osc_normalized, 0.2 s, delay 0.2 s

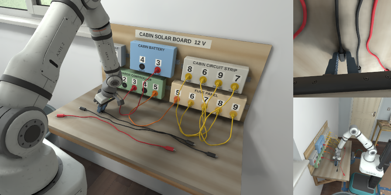R 505 193 15, 0 42 -91, -100 0 0, 18. Camera -70 -435 547, 75 47 -48, 55 -83 6

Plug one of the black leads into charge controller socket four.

[0.001, -0.002, 0.020, 0.000, 0.001, -0.056, 1.00]
